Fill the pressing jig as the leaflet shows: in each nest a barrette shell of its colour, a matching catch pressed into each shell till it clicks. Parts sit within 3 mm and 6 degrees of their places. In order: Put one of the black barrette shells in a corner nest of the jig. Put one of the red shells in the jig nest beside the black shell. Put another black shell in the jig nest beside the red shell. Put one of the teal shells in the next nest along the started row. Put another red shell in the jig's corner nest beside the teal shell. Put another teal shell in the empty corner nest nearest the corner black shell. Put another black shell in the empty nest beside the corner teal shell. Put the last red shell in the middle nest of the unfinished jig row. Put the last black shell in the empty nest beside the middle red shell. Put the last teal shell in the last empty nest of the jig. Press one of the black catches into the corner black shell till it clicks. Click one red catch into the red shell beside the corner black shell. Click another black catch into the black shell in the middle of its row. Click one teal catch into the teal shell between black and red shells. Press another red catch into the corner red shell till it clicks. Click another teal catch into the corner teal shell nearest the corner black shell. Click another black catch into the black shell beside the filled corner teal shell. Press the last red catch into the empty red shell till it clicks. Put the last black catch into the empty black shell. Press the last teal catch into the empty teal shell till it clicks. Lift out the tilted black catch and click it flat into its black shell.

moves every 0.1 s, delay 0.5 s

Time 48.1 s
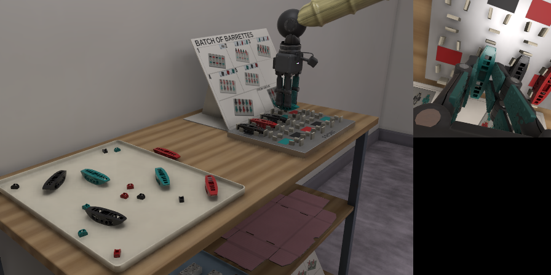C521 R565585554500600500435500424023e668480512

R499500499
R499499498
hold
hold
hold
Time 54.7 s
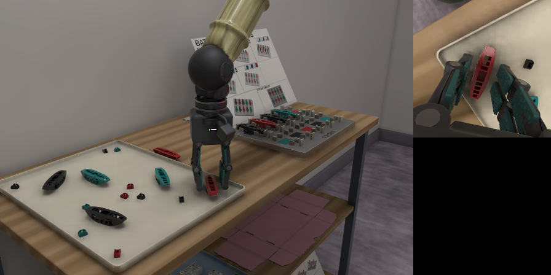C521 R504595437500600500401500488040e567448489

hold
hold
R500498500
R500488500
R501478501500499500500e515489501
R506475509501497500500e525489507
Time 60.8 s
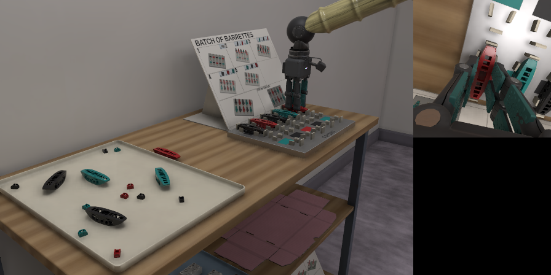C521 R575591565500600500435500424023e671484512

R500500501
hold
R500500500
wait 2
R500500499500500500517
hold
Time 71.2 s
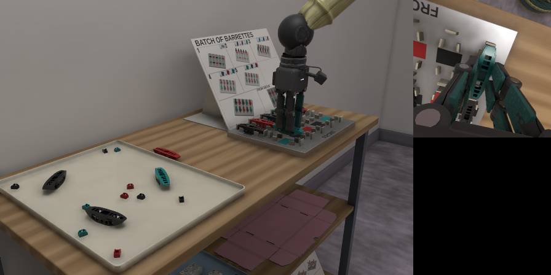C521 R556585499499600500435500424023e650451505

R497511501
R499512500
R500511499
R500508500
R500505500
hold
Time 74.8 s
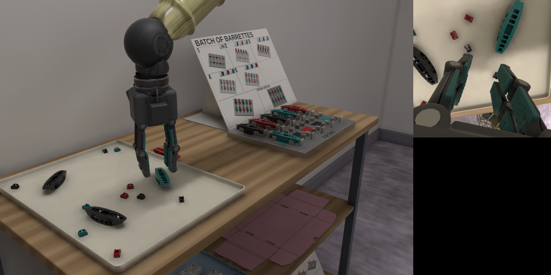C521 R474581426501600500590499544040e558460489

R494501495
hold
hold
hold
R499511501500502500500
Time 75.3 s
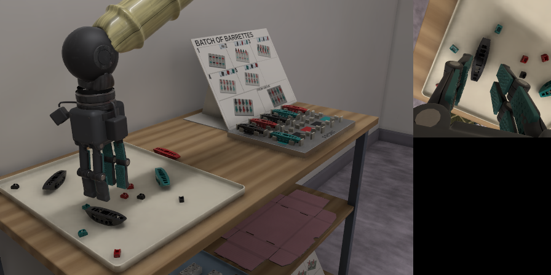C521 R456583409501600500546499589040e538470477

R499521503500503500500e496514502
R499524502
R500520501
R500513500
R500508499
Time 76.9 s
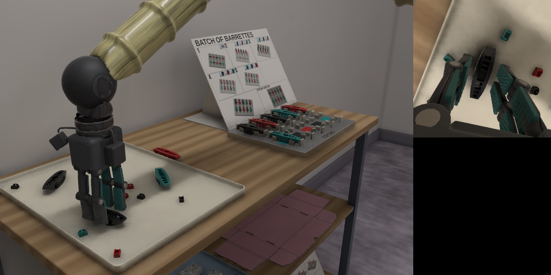C521 R454595409500600500546500589040e534477476

R500494499
R500483499
R505476504500505500500e511486506
R513476512500513500500e518484512
R524480522499524500500e527480518
R534484532499534500500e536475522
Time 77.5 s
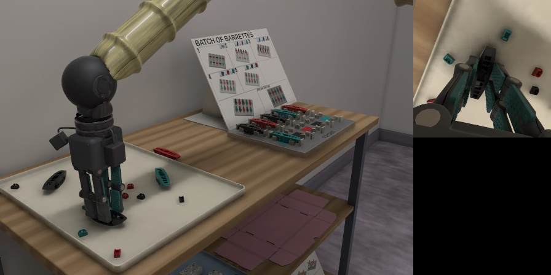C521 R454595409500600500546500589023e534477476

R541489538500539500500e542475524
R547495543500541499500e545478525
R549499545500542499500e548480525
R548500545500542499500e549483523
R549500545500542499500e551485521
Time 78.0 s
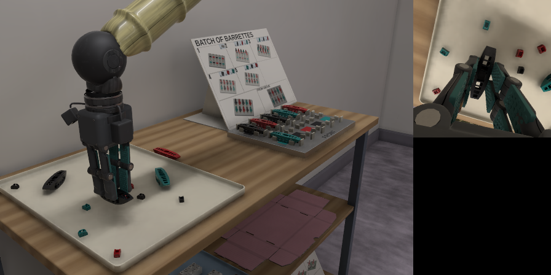C521 R460584414500600500563500578023e542469480

R549500545500541499500e553486520
R550500546500542499500e555487518
R550500547500542499500e556490516
R549500546501542499500e557492514
R548500545501542499500e557495512
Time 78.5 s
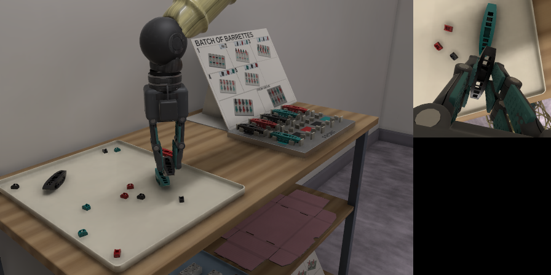C521 R484581437499600500599501513023e567457494

R548500545500542499500e560497510
R548500546500541499500e561499508
R549500546501541499500e562502506
R550499546501542499500e563504503
R549500546501542499500e563507500
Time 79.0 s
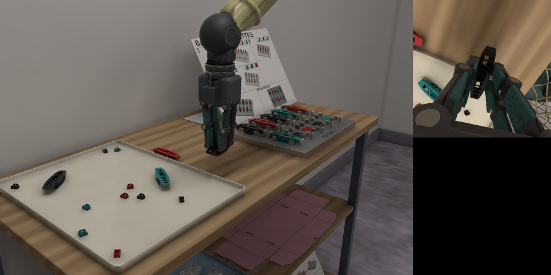C521 R511581461499600499579500439023e598452504

R549500546500542499500e562510497
R547501545500542499500e556511495
R543504541501541499500e547509494
R535507533501534498500e535509495
R525507525501521498500e524508497
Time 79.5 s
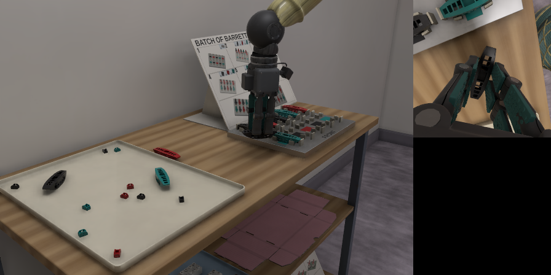C521 R538581486499600499513499401023e633453508

R516505516501510499500e513504498
R507502507e505500499
R502499502e500499499
Re499498499
hold
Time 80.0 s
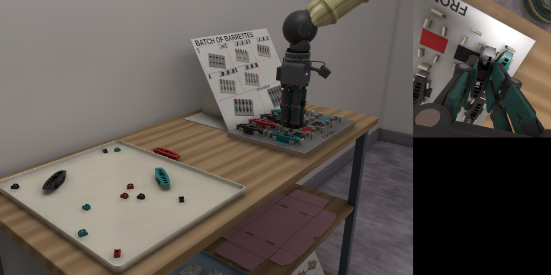C521 R561583507499600499442499418023e663460506

R500502500
R499505500
R498509499
R499511499e495506504
R500512499e496507504
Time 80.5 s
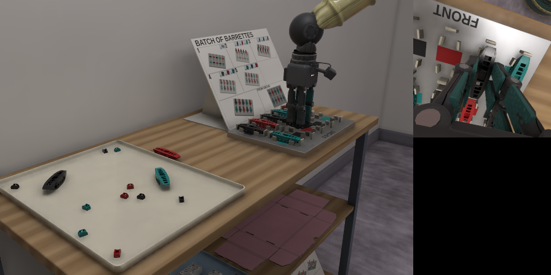C521 R566585511500600500435500424023e666461506

R500510500e496505503
R500507500e497503502
hold
hold
R500502500500500500517
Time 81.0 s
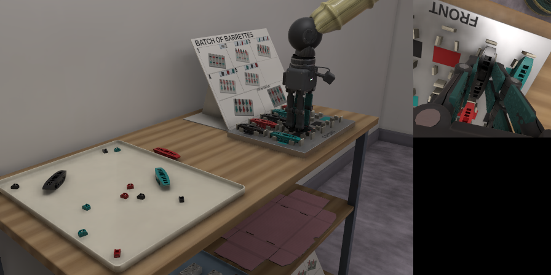C521 R565588511500600500435500424023e664462507

hold
hold
hold
R500493499
R500484499
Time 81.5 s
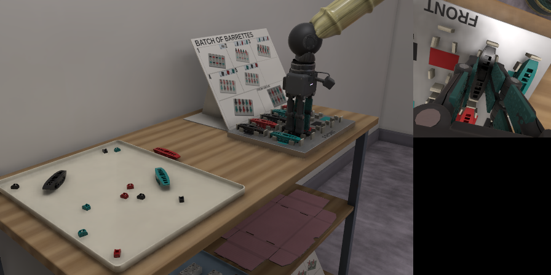C521 R565591511500600500435500424023e663463508

R494479497e502492496
R483482493e488489499
R469486490e468485502
R456489486e452483504
R447493482e440484504
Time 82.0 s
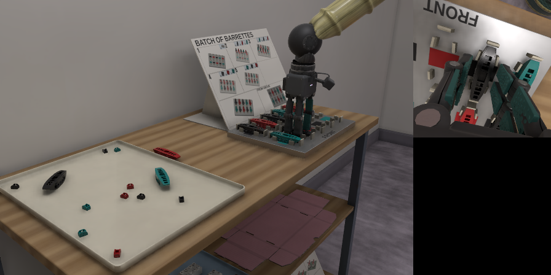C521 R565592512500600500435500424040e663463507

R440497479e431486502
R437499478e430490499
R436499478e431492496
R436499478e433496494
R435499478e435500492
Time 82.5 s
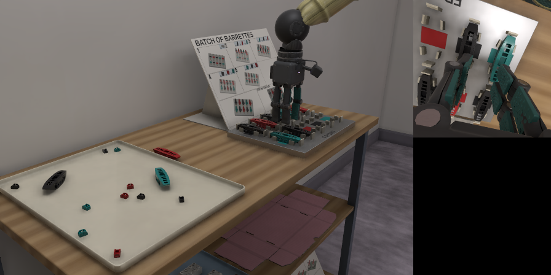C521 R553582508500600500435500424040e652456507

R436500478e438503490
R436500479e440505487
R440501480e445507486
R444504481e449510487
R454506485e458511489
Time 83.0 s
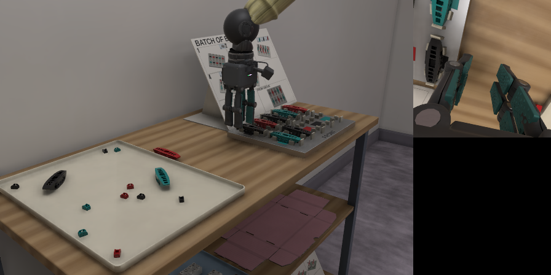C521 R520581496501600500435501424040e614450506

R467507490
R481505495
R492501498
hold
R500500500500500500500
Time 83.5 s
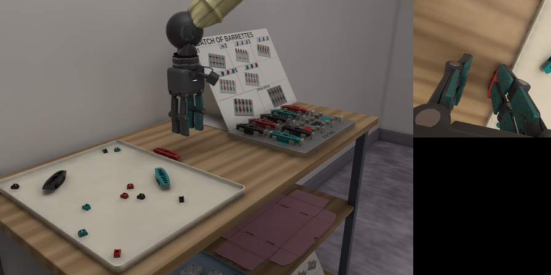C521 R487582485501600500435500424040e582453499

hold
hold
R498508503500501500491
R497518506500502500500
R498522504
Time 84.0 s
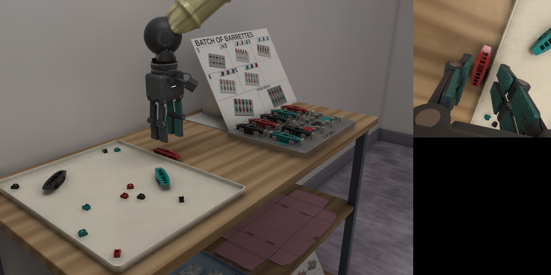C521 R477585482500600500435500424040e573455496

R499520501e494512502
R500513500
R500507500
R501502501
R503501502
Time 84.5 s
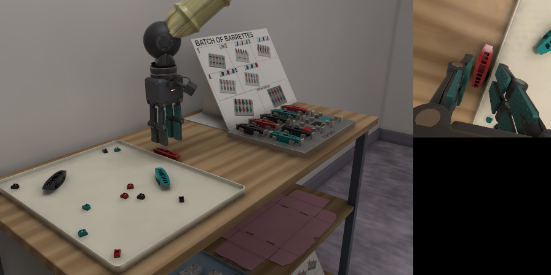C521 R476588483500600500434500425031e571457496

R504499504
R504500505
R504500505
R504500503
R502501501
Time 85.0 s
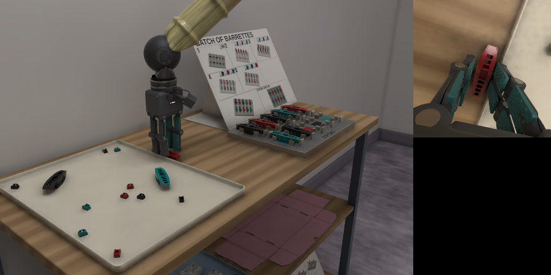C521 R476595484500600500434500425031e569461497

hold
R499502499
R498503499
R499504499
hold
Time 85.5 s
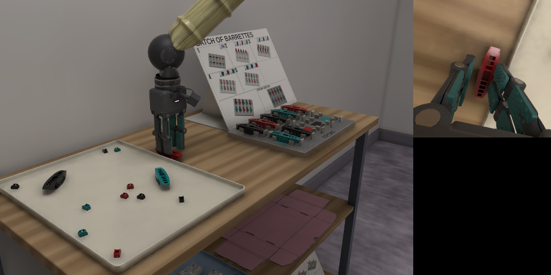C521 R478595486500600500434500425031e571461498

hold
R501502502
R502501503
R502500503
R503500503
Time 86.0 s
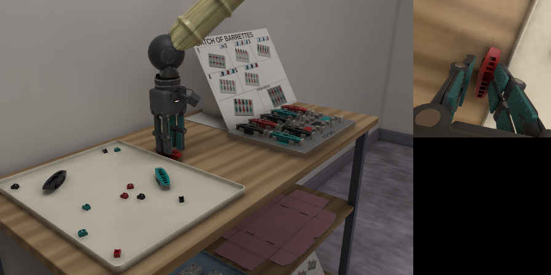C521 R478595486500600500434500425031e571461498

R502500503
R502499502
R501497501
R500495500e503499502
R498492497e502498501
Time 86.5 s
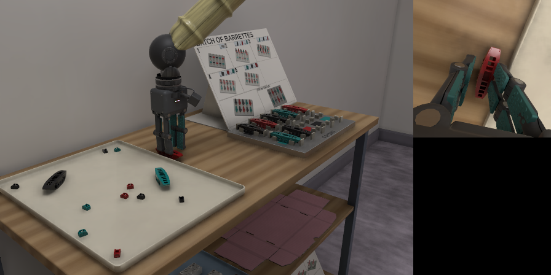C521 R479595487500600500434500425031e572461498

R496491496
R497494497
hold
R500500499
hold
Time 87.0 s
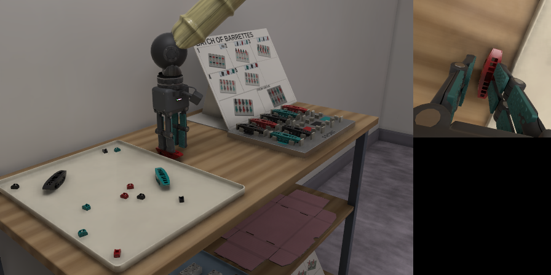C521 R479594488500600500434500425031e573460499

hold
hold
hold
R500499499
hold
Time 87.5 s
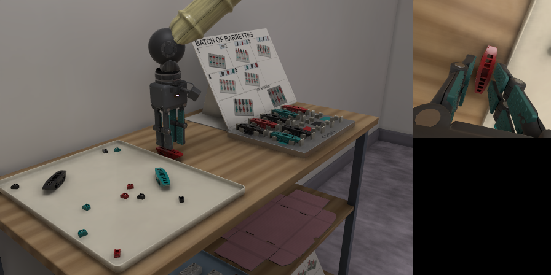C521 R478591487500600500434500425031e573459498

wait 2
R498505499500499500500
R497510499500497500500
R497511499
R499509499
R500505499
hold
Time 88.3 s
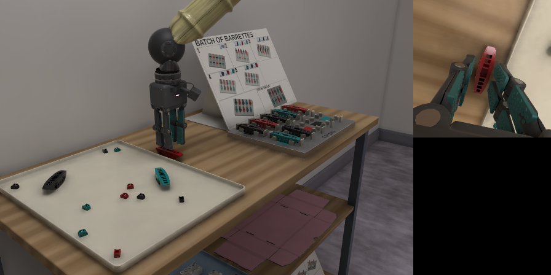C521 R478591486500600500434500425031e573459498

hold
hold
R500500500500500500469
hold
hold
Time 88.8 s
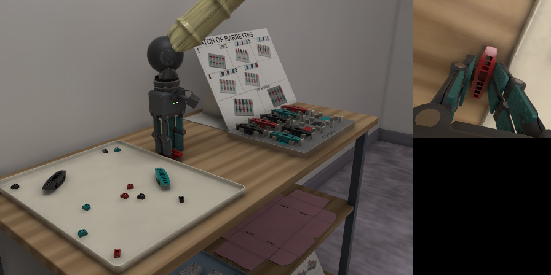C521 R477596486500600500436500423031e570462498

hold
R500493499
R500482499e508493500
R506475502e516488502
R517474506e525485505
R529477511e535484508
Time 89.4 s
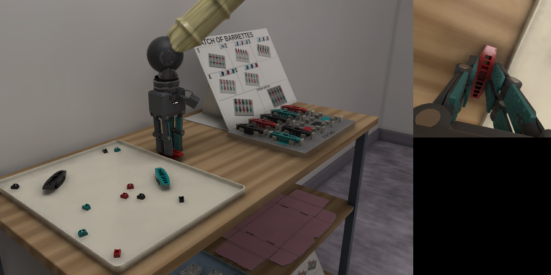C521 R477596486500600500436500423023e570462498

R542482516e544486511
R552488520e552489513
R558495522e556493514
R560500522e559498514
R561500523e561500512
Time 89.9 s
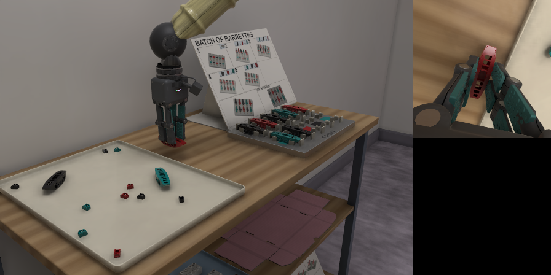C521 R481587487500600500436500423023e577457499

R562500523500501499500e562502509
R562500523e563505506
R561500524e565508504
R561500524e567512502
R560500523e567515499
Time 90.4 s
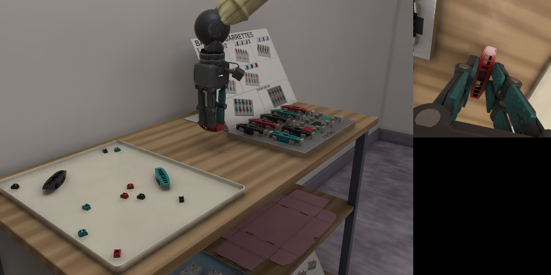C521 R505581497499600500436499423023e605452506

R557500522e564517496
R554501521e560519493
R549503519e553520492
R544506517e538506489
R535507513e518491489
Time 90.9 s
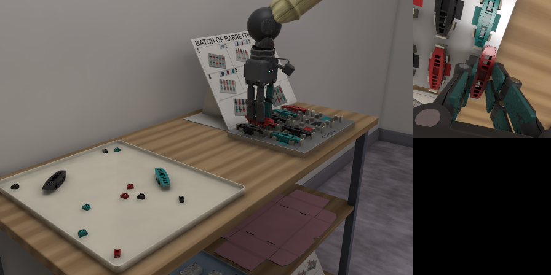C521 R541581510499600499436499424023e642456509

R525506509e510489491
R513503504e506493495
Re502498499
hold
hold
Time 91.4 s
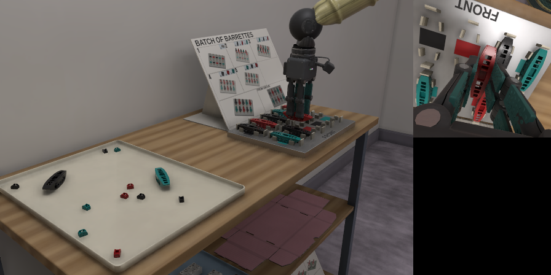C521 R569583521499600499436499423023e673465505

R500500501
R499499500
R498498499
hold
R500499500
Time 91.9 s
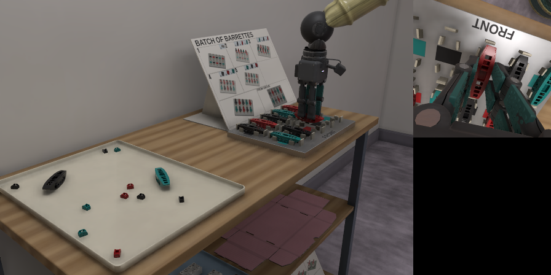C521 R576585523500600500436500423023e676463503

hold
hold
R499500499
R499504499
R500508499
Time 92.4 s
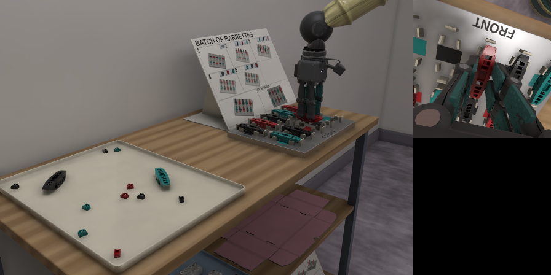C521 R575585523500600500436500424023e675462503

R500511499
R500512499e498508504
R500511499e498509504
R500509500
hold
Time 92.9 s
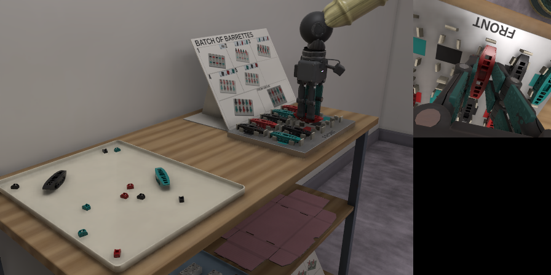C521 R575585523500600500436500424023e675463503

R499501499
hold
hold
R500501499500500500517
hold
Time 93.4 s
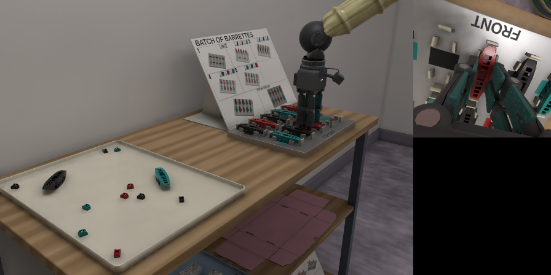C521 R575591524500600500436500424023e673466505

hold
hold
R500498499
R500490499
R498481499500501500500e504492495
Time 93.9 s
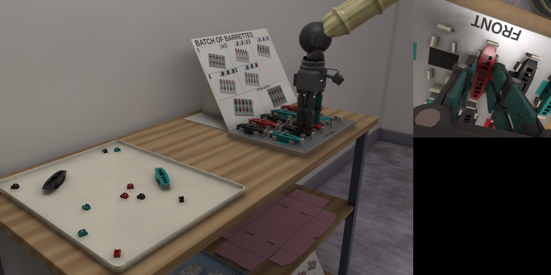C521 R575592523500600500436500424035e673466505

R489479494500503500500e497491497
R478483489500504500500e484489501
R465487482500507500500e467485505
R455490477500510500500e454481507
R448494472500510500500e441479507
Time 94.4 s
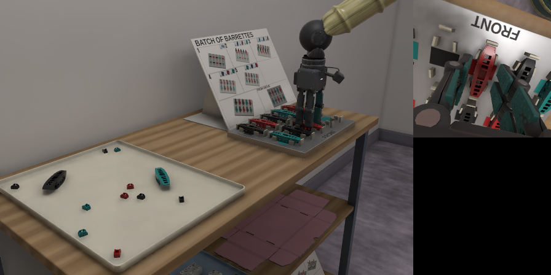C521 R575589523500600500435500424040e674465505

R443498470500510500500e434480505
R442500470500511501500e432482501
R441500470500511501500e432485498
R441499469500510501500e433488495
R441499469499510501500e435490491
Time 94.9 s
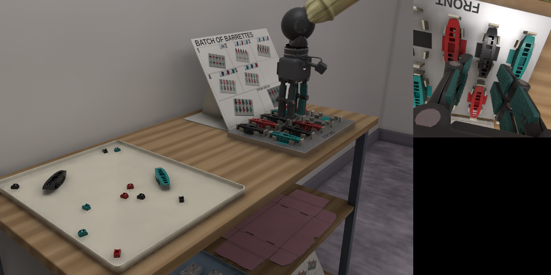C521 R561582516500600500428500431040e661457506

R442499470499510501500e437492488
R442499471500510501500e439495486
R441499471500511501500e440497484
R442500470500511501500e442499482
R441499470500510501500e444501480
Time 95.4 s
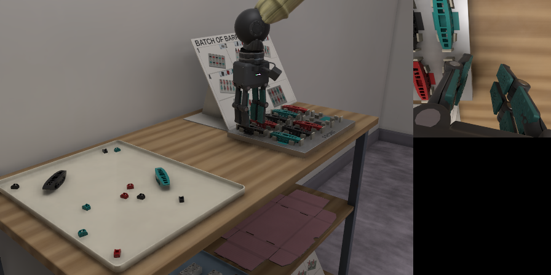C521 R527581499501600500415501448040e623447505

R442499471500510501500e447504478
R441499471500511501500e448505476
R441500470500511501500e449507475
R441499470500511501500e450509473
R442499471500510501500e453511472
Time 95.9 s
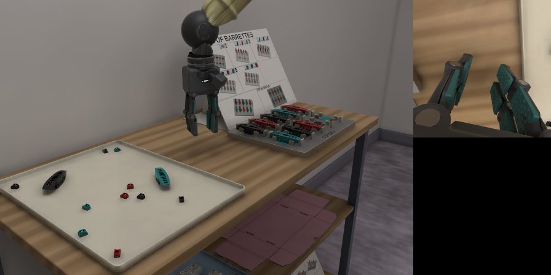C521 R496582482501600500406501466040e588445497

R442499471500510501500e454513471
R442499471500510501500e456515470
R442500471501510501500e457517468
R442500471501510501500e458520467
R446502474500509501500e463522469
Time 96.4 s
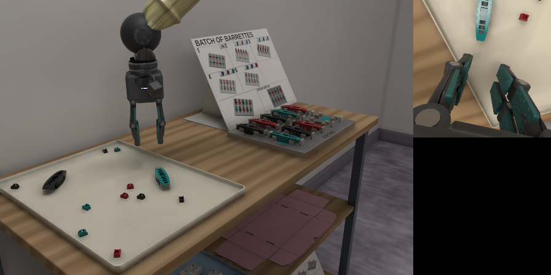C521 R467581468501600500401501483040e560449484

R452503477500506502500e468522472
R464504483e476519479
R476503489501501501500e484515486
R488502495e492508493
Re498501498
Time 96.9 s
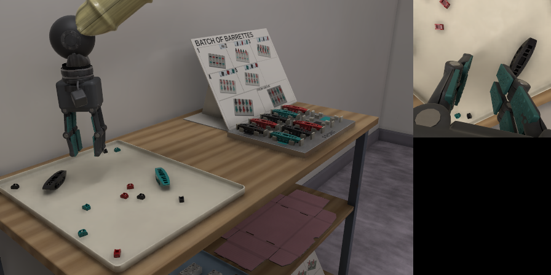C521 R433582450501600500400501504040e535458467

hold
hold
hold
hold
hold
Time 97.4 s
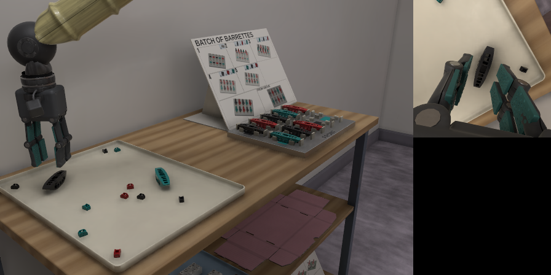C521 R419584443500600500400500508040e523468456

R501500501
hold
hold
R500500500
hold
R499504501
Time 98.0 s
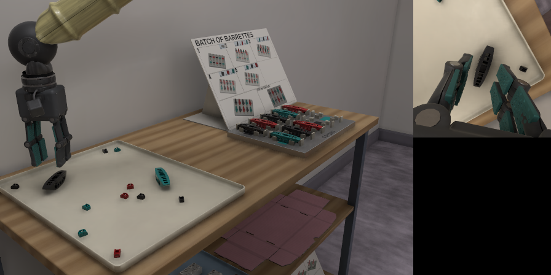C521 R419583443500600500400500508040e523467456

R497510503500501500500
R497518504500502500500
R498524502
R500524500
R500514500
R500505500
hold
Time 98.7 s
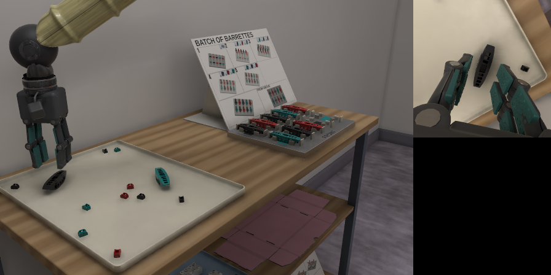C521 R418586444500600500400500508040e523469457

hold
R500500500
hold
R500500500500500500460
hold
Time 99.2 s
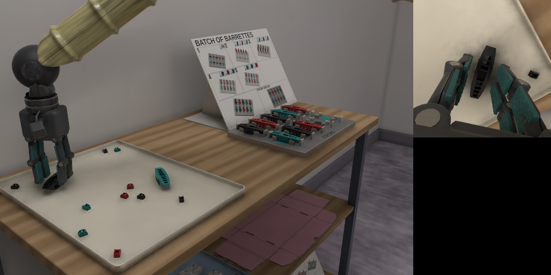C521 R418595445500600500400500509040e520474456

hold
hold
R500493500
R500482500e505492503
R506475503500499500500
R516476508500497500500
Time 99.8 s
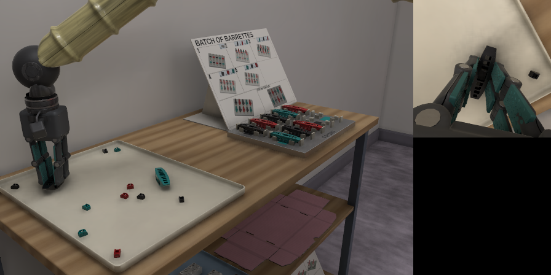C521 R418595445500600500400500509023e520474456

R528480515499494500500
R540484521499492499500e532474528
R550489527500491499500e538475533
R555495530500490499500e541478534
R557499531500490499500e543481533
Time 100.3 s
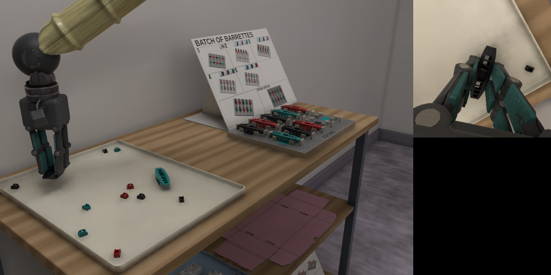C521 R419587446500600501400500508023e522471457

R558500531500490499500e545483532
R559500531500490499500e546486531
R559500531500490499500e548488530
R558500532500491499500e549490528
R558500532500491499500e551492527
